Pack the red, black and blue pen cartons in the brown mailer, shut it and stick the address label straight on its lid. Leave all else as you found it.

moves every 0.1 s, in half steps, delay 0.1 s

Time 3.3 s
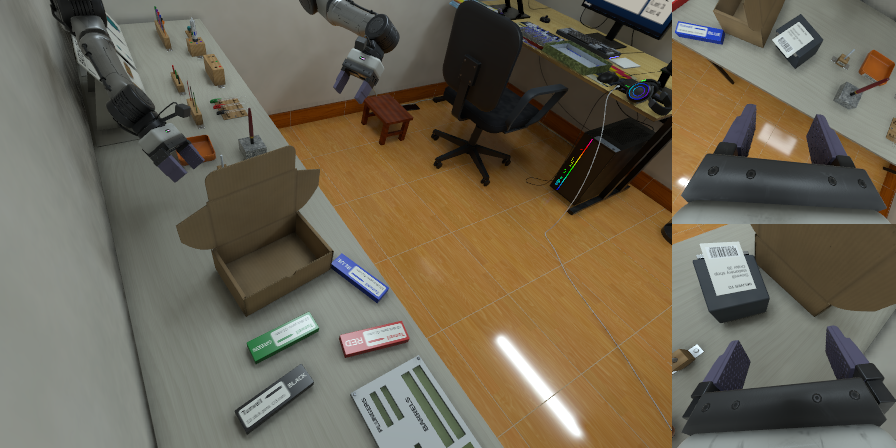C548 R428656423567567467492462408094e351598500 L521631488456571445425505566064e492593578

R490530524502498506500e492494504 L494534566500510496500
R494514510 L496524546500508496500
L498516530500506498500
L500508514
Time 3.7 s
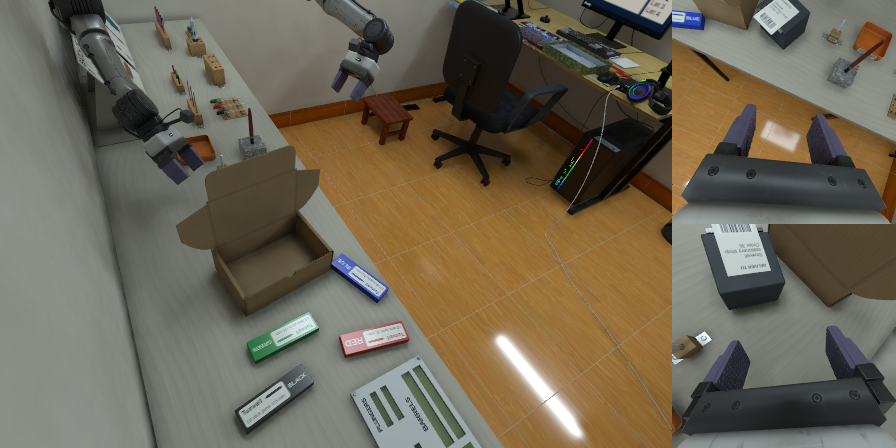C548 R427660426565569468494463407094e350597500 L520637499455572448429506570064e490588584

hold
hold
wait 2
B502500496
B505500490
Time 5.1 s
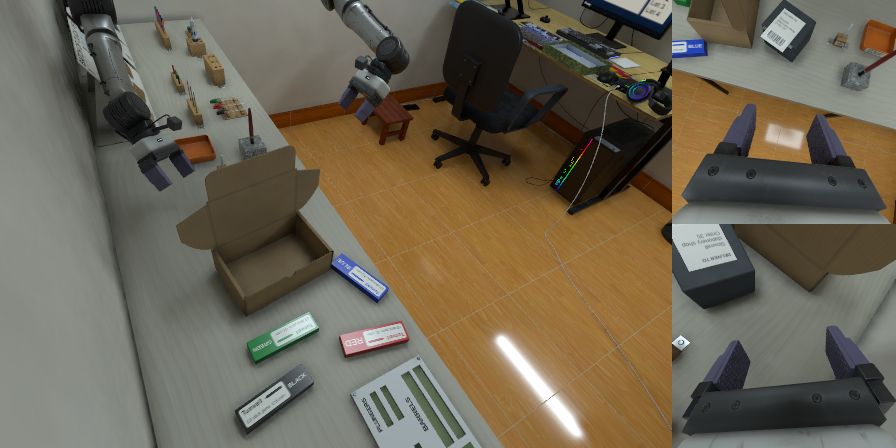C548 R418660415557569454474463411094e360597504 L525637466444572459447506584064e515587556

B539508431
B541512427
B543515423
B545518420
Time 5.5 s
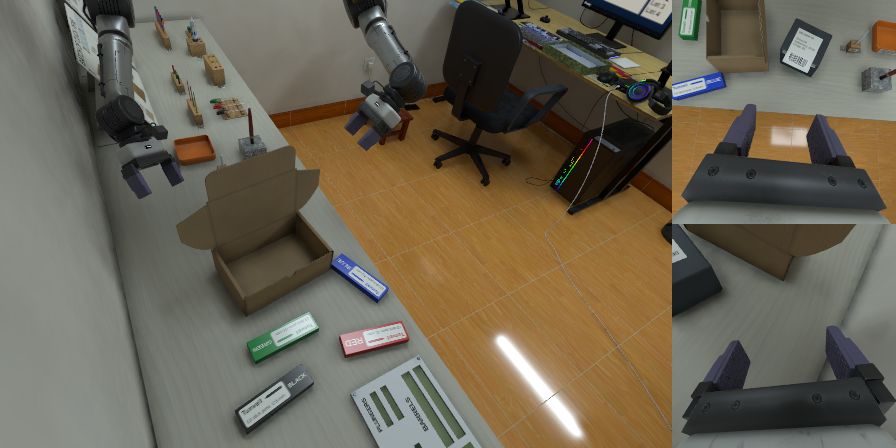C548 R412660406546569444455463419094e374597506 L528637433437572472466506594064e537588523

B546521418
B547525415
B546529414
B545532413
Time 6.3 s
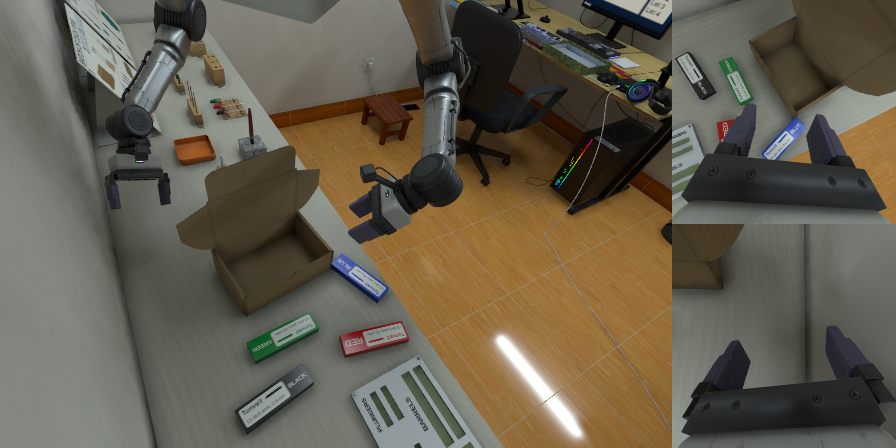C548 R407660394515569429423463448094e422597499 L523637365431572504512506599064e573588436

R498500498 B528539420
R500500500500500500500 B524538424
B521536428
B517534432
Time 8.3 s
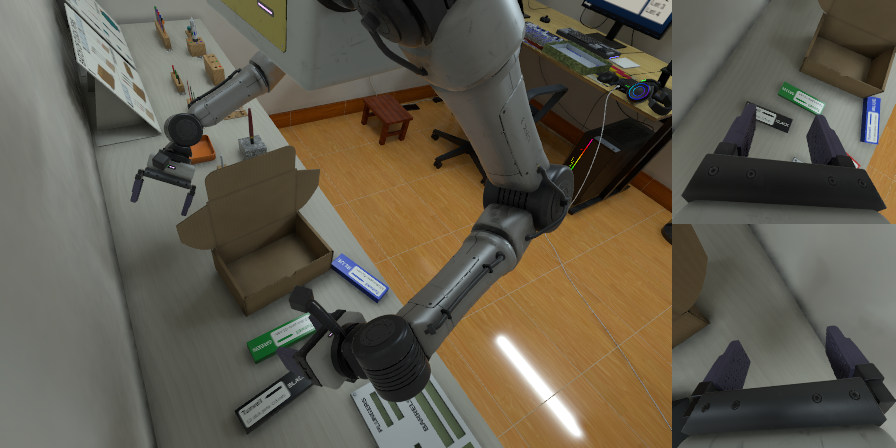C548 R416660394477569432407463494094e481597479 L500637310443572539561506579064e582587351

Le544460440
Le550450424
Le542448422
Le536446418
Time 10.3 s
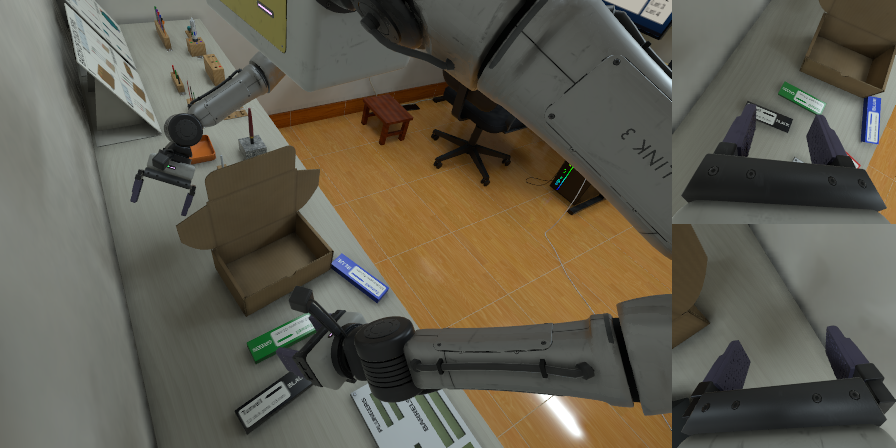C548 R416660394477569432407463494094e481597479 L500637310443572539561506579064e582545279

L508500506500496500500
L516502512502490500500
L530506526502484502500
L542510536502478502500e512490508
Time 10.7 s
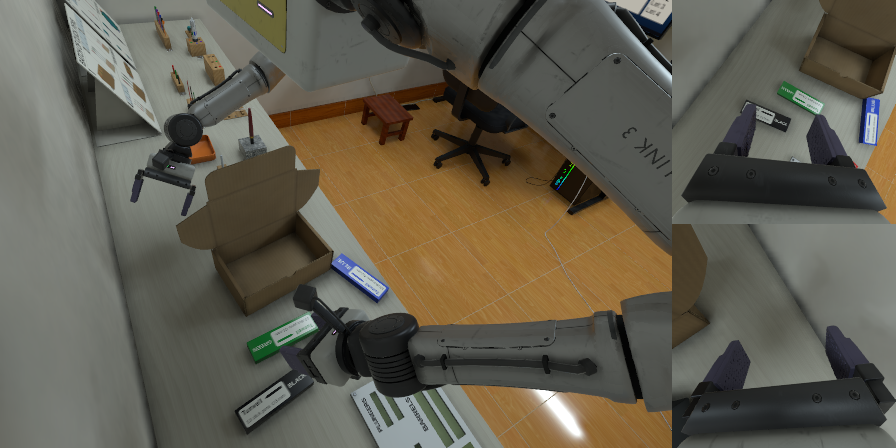C548 R416660394477569432407463494094e481597479 L503637312441572537557506582064e584544280

L554520546504470502500e508496508
L560532548504466502500e508510514
L566548546502464498500e518528534
L566558544500464496500e530538554
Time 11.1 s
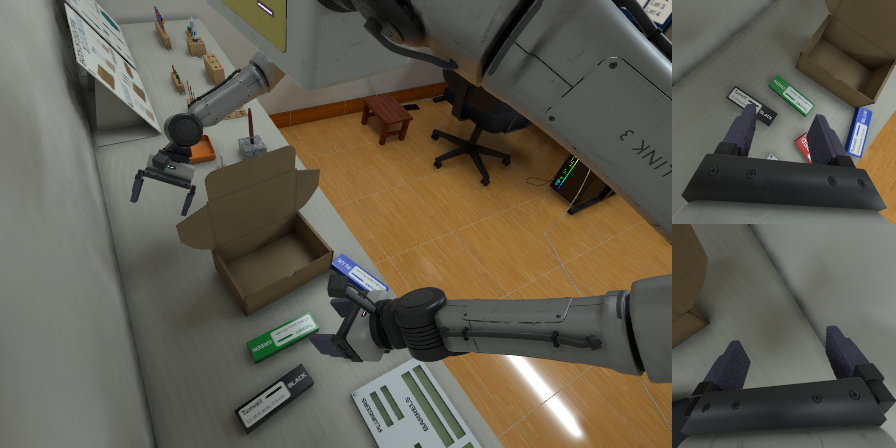C548 R416660394477569432407463494094e481597479 L514642321433570524538504592064e587546284

L568564542502464494500e534542568
L568562538502464494500
L568556536502462494500
L570550534502462496500
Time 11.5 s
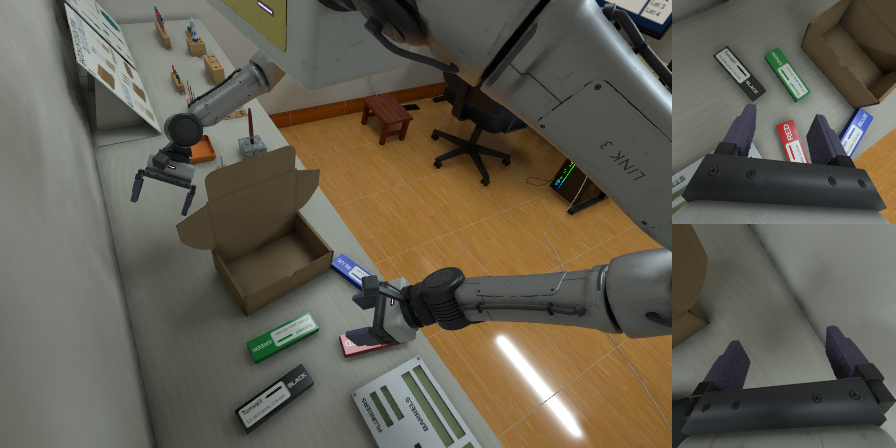C548 R416660394477569432407463494094e481597479 L528655330431573507512502599064e593554299

L572544534502464496500
L570540532502464498500
L562534528502468498500
L552528524502472498500
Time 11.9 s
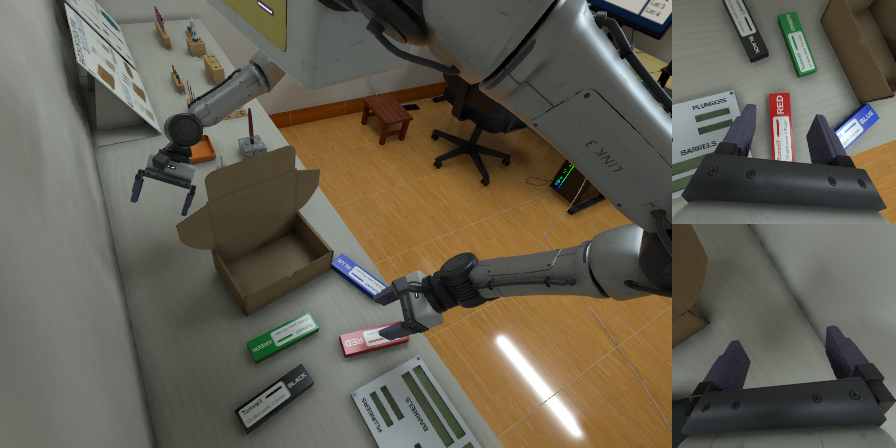C548 R417660394477569432407463494094e481597479 L543664337433574490486501599064e597559311

L540520516502480498500
L526514510500488500500
L512508504500494500500
hold
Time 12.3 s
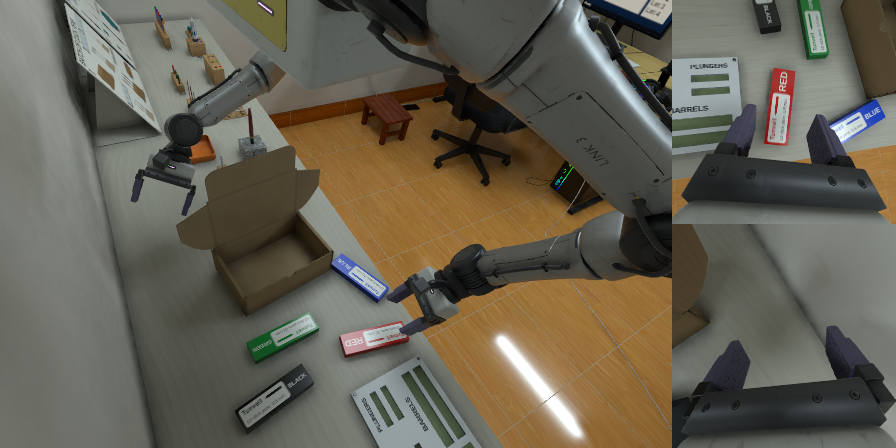C548 R417660394477569432407463494094e481597479 L551668340435574482473500596064e598561316

hold
hold
L490514496
L476534492
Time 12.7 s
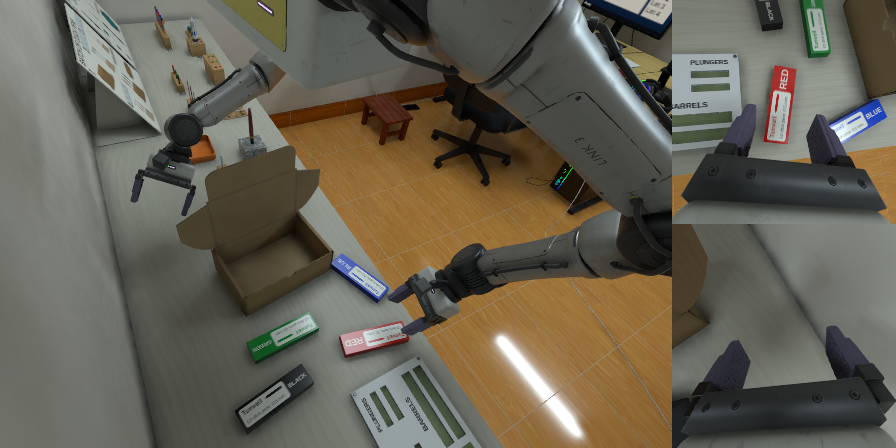C548 R417660394477569432407463494094e481597479 L550670339436574482473500596064e598562317

L462558488
L454574486
L458576488
L470566492500500498500
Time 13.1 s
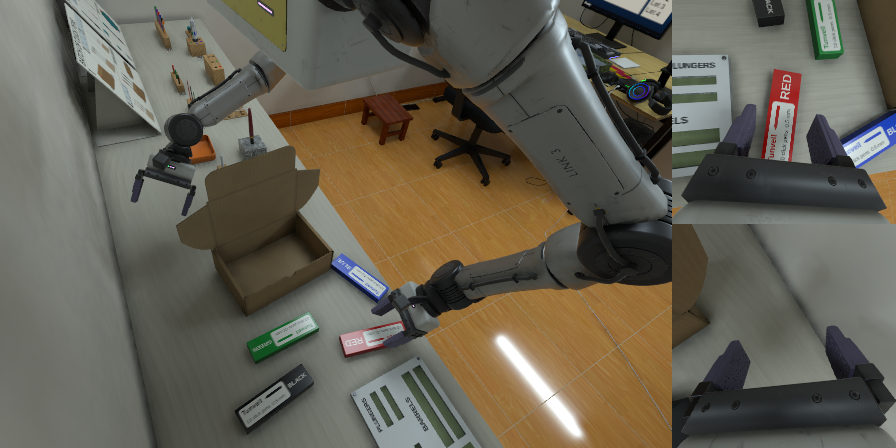C548 R416660394477569432407463494094e481597479 L541685337435574482473500596064e591574321

L484546494
L492528496
L498512498
L500504500
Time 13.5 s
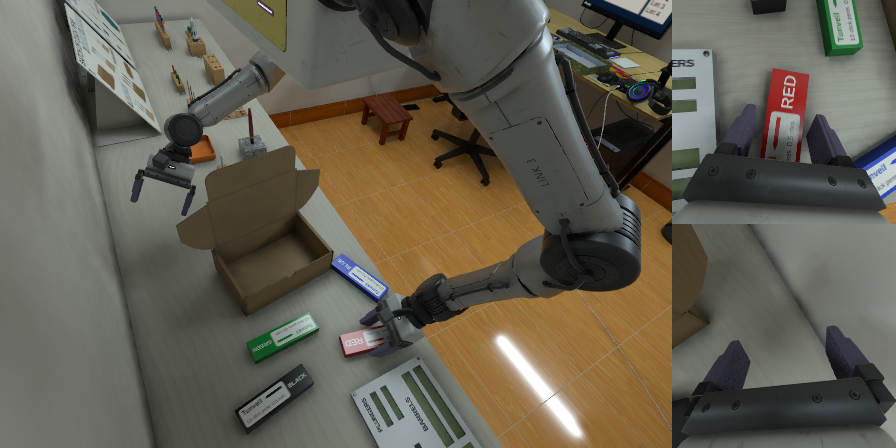C548 R417660394477569432407463494094e481597479 L539690336436575482473500596064e587579323

hold
L500500500500498500473
hold
L500500500500500500500
hold
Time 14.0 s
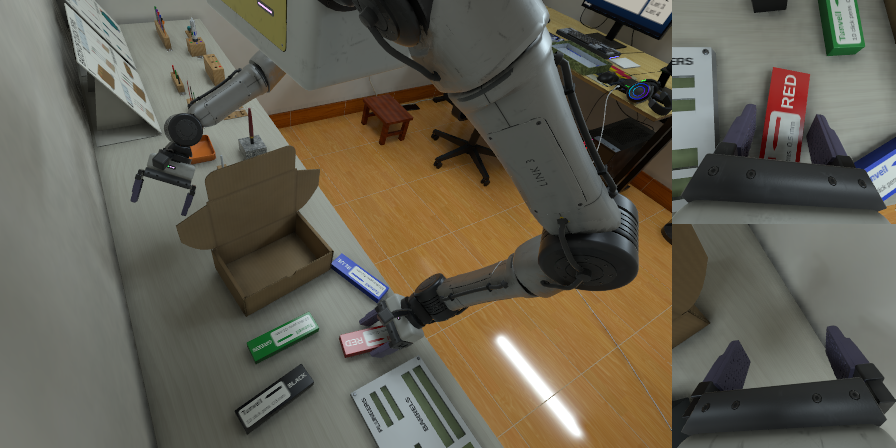C548 R416660394477569432407463494094e481597479 L539690336436575481472500596056e587579323

hold
hold
hold
hold
L500496500
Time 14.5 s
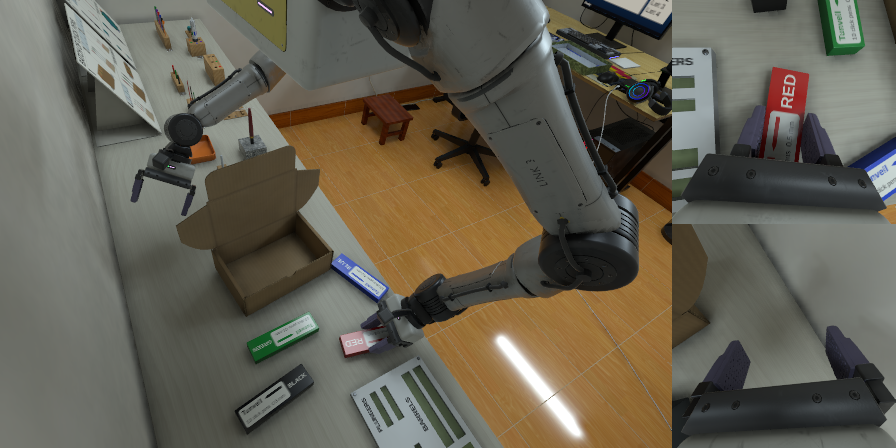C548 R416660394477569432407463494094e481597479 L539690336436575481472500596045e587579323

L500486500
L498474502
L492462506500498500500
L478452516500496500500
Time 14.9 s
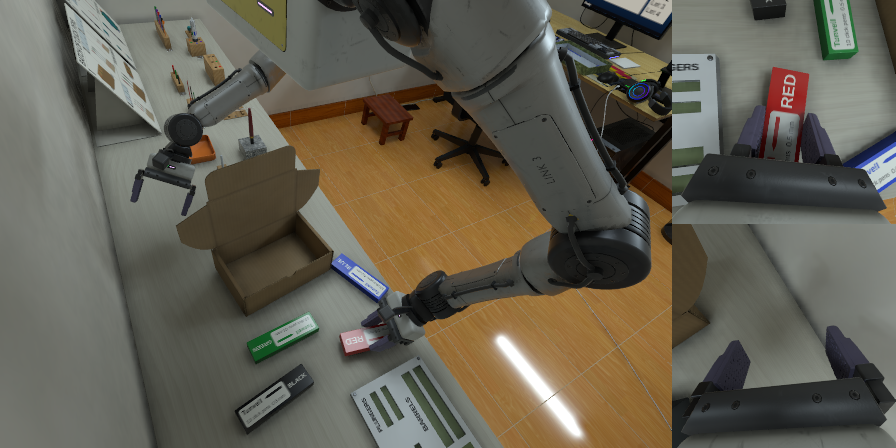C548 R417660394477569432407463494094e481597479 L538685337436575481472500596045e590576323

L462446526500494500500
L446446536500490502500e522484536
L430450546498488502500e514496554
L420456552498486500500e504508568
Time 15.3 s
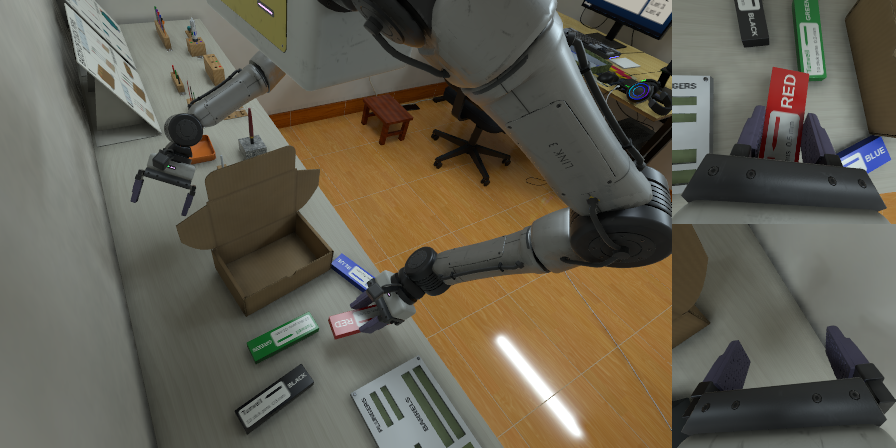C548 R417660394477569432407463494094e481597479 L528675344437575477465500594045e595572330

L416458556500486500500
L416462554500486502500
L418468554500486502500
L416476556500486500500
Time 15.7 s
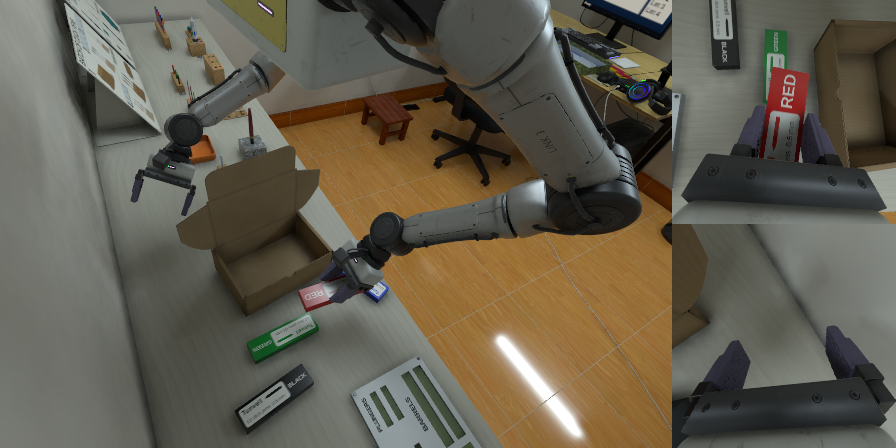C548 R417660394477569432407463494094e481597479 L511667355440574470456500590045e593576346

L412486558500486500500
L410494558500486500500e446546576
L410498560500486500500e438544574
L418500554500486500500
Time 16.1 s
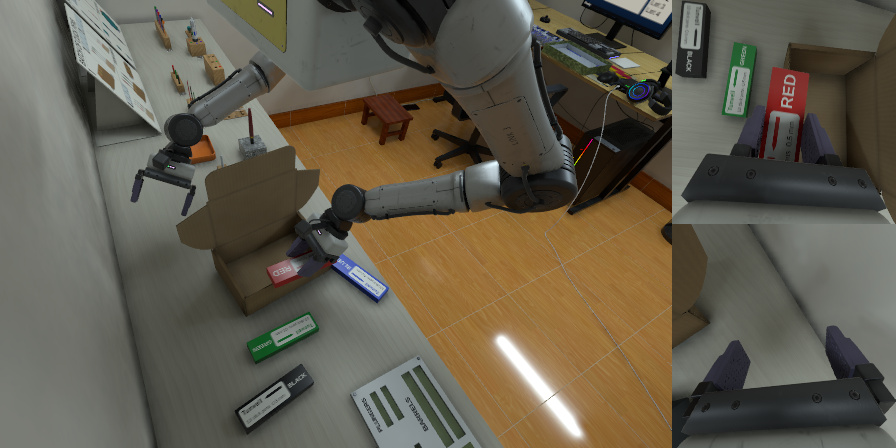C548 R416660394477569432407463494094e481597479 L490665369444574463445500584045e582585362

L428500548500488500500
L446500536500492500500
L462500524500494500500
L478500514
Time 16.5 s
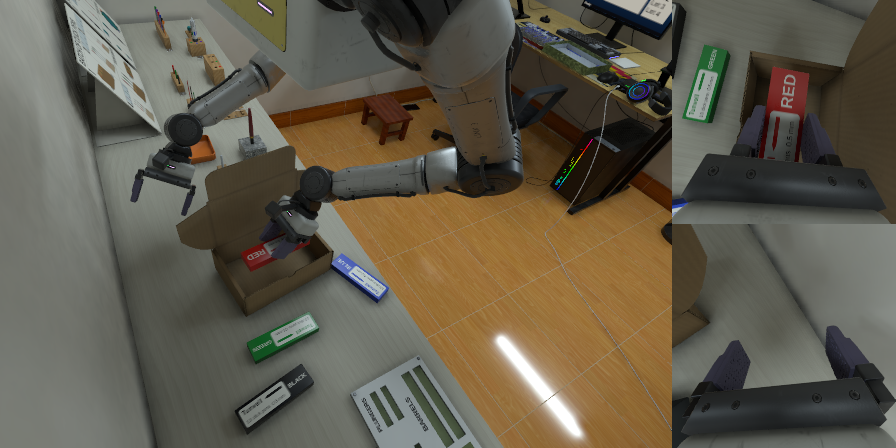C548 R416660394477569432407463494094e481597479 L479665376447574460440501580045e572589373

hold
hold
hold
hold
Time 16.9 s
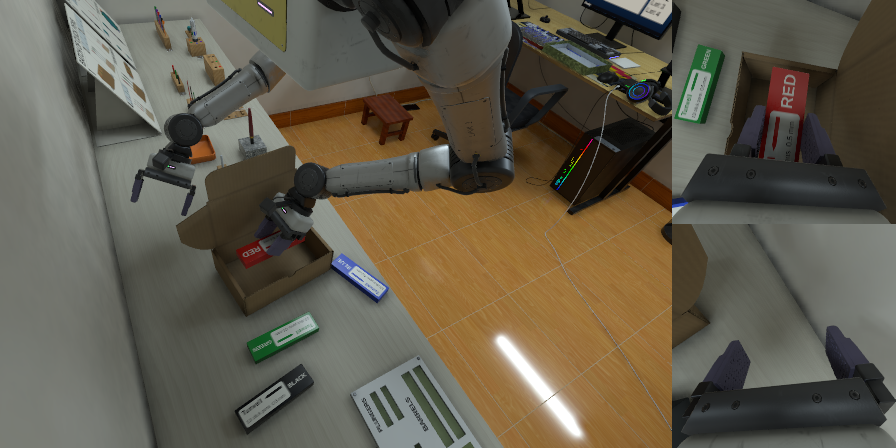C548 R417660394477569432407463494094e481597479 L479665377447574460440501580045e571590374

L500512500
L500526500502498502500
L500548500
L500566500
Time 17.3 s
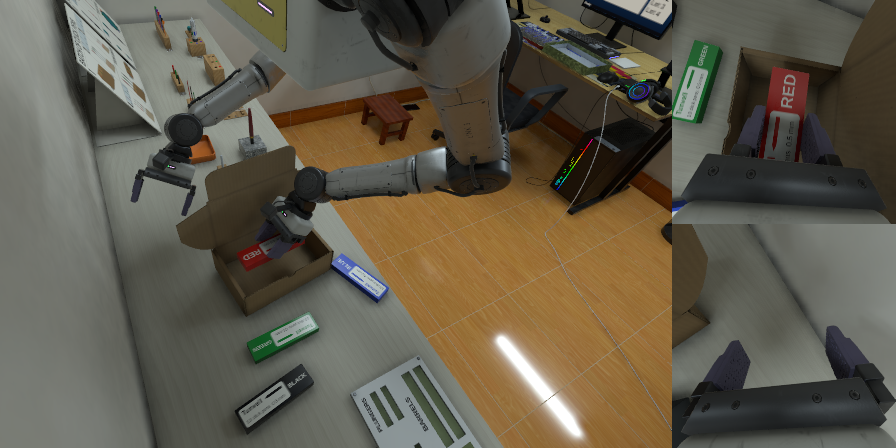C548 R417660394477569432407463494094e481597479 L479671377446574460440499580045e568592374

L500574500
L500572500
L500562500e464526486
L500546500e472522486
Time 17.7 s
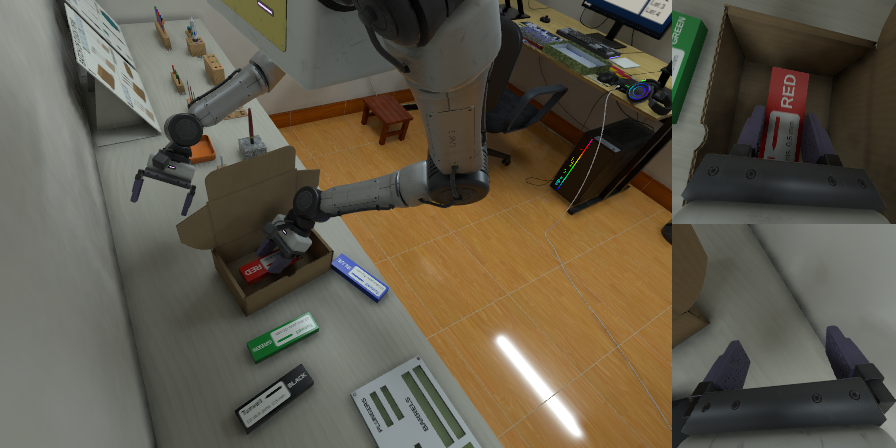C548 R416660394477569432407463494094e481597479 L478687377446574460440500580045e560598371

L500528502
L502514502500500500515
L500506502
hold
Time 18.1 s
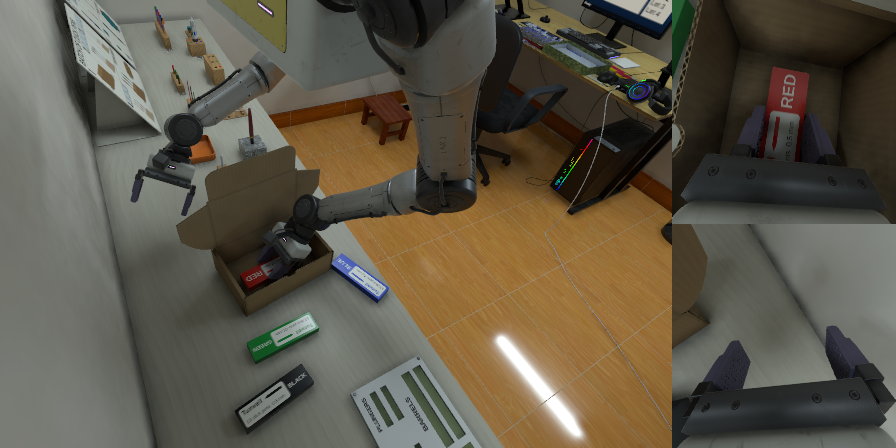C548 R417660394477569432407463494094e481597479 L479690377446574460440500580045e558600370

hold
hold
hold
L500498498
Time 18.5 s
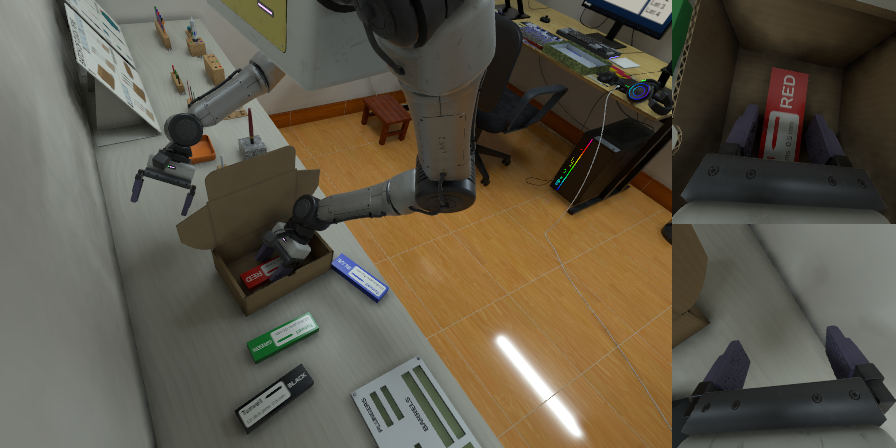C548 R417660394477569432407463494094e481597479 L478690377446574460440499580060e558600370

R502498502498498498500 L500492498
R504496504496496498500 L502482500
R506494508494490496500 L500462502
R510492508490486494500 L502444500
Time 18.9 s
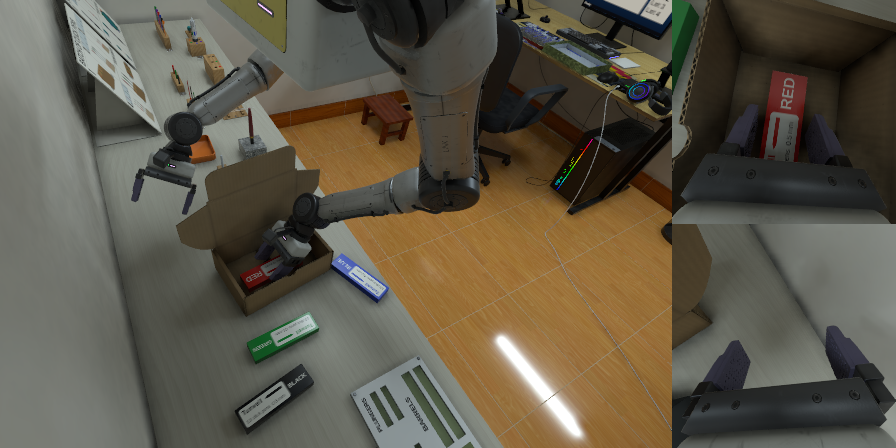C548 R417659395480568429407465492094e478596483 L479685377446574460440499580060e560598371

R512490512488484490500 L506432500500504500500
R516488514488482488500 L512426500500508500500
R516486514488480486500 L524432498498514500500e556468480
R516486514488478484500 L534446496498520502500
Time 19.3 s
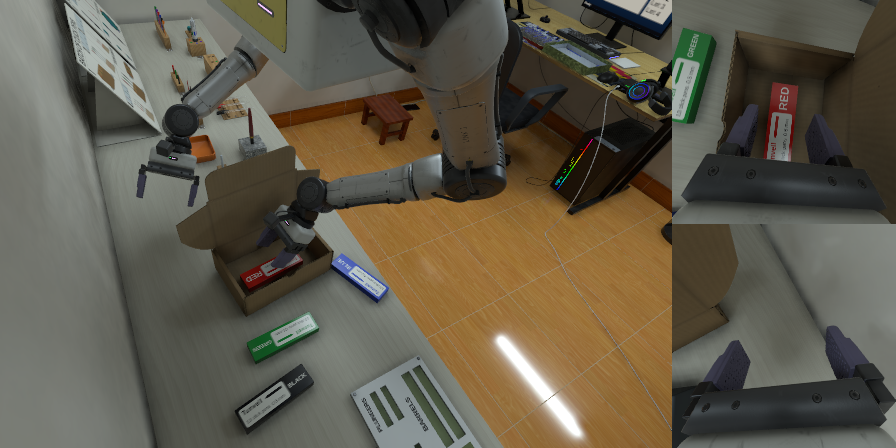C548 R421656398498561421406472481094e465592494 L482669377444574464446500584060e571591371

R516486514488478484500 L546462494498528504500
R518488516490478484500 L554476496498534504503
R518486516490478482500 L562482496498538504500
R516486516490478482500 L562484494498538504500
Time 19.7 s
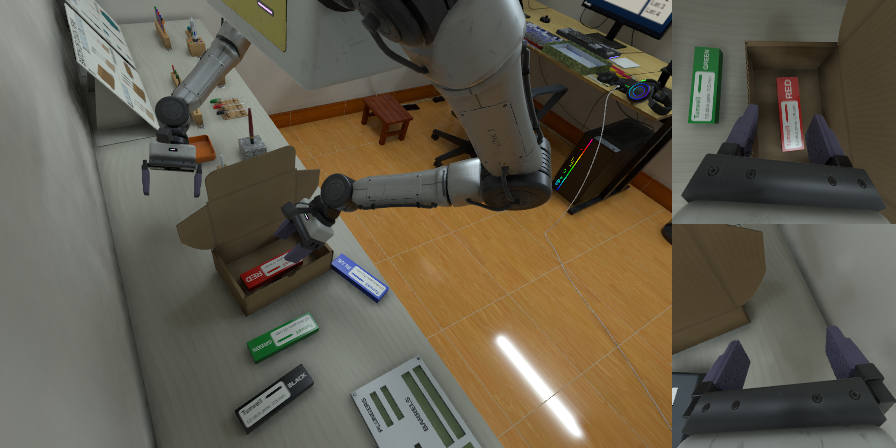C548 R424654401515555418407481470094e453588501 L492664376435573476465500594060e583585358

R516486516492476482500 L562484494498538504500
R518486518494476480500 L560484496500536504500
R516486518496476480500 L560488498500536504500
R516486518498476480500 L560492498500538504500
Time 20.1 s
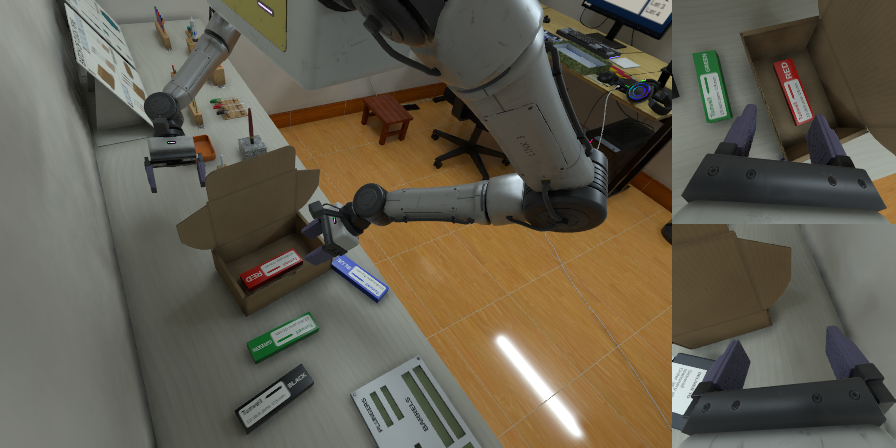C548 R428651405536548420411492455094e446587502 L505661375429571494491500600063e591578343

R516486518498476478500 L562500496500538502500
R518486518500476478500 L562506494500538502500
R516486518500476480500 L562514496500536504500
R516488520502474480500 L562518498502536504500
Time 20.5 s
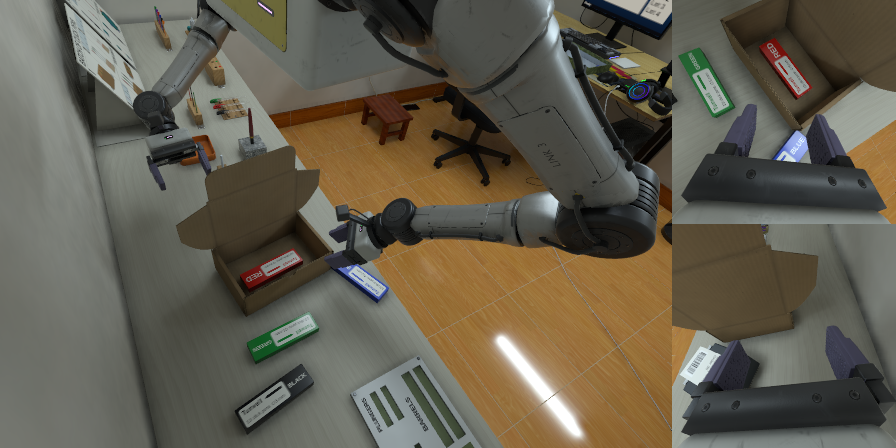C548 R431648409556540428420504440094e439586502 L518662374429569513519500598063e593573328

R516488520504474478500 L562520498502538504500
R516486520506474478500 L560520494500538504500
R516486520506474480500 L562520494500536504500
R516486522508472480500 L562520496502536502500
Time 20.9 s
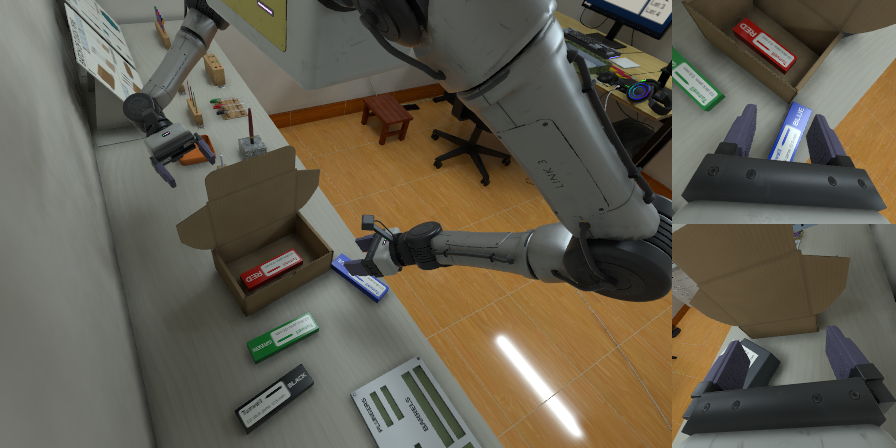C548 R435645414576532444437520425094e432586501 L533667373434567535547501588063e589573313

R516486522510472480500 L556518496502532502500
R512486520510472480500 L548514496502528502500
R514486522510472482500 L534510498502520500500
R514486522512472482500 L522506498502514500500
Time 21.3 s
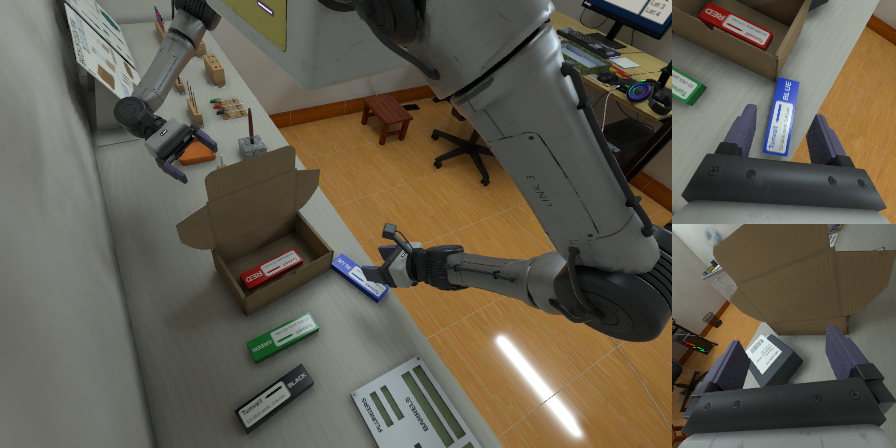C548 R438642417588524460454531417094e425586498 L541669372440566546561500579063e583574304

R514486522514472482500 L510504500
R514486522516472484500
R514486524516470486500
R512486524516470486500
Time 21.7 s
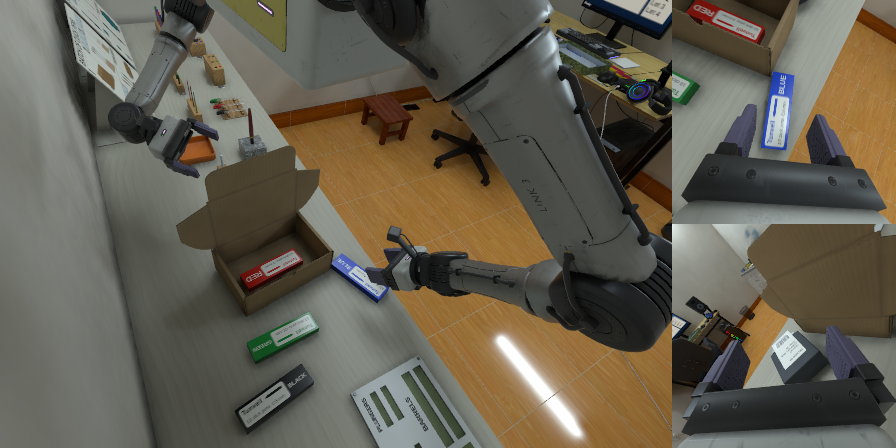C548 R441639422597516482476545414094e420587495 L543670372442565548564500577063e582574302

R510488520516474488500
R508490516514478490500
R506492512510484492500
R504496508506488496500
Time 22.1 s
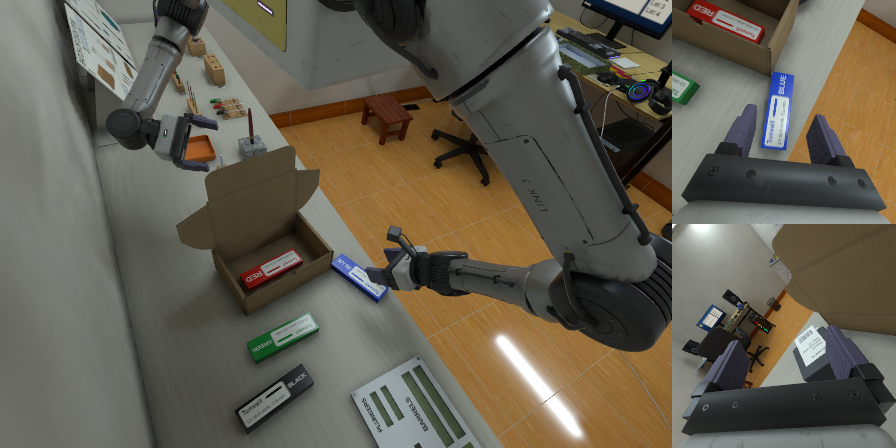C548 R443637426600509500495555417094e417588492 L543670372442565548564500577063e582574302

hold
hold
R502498500 L492514508
L480530514
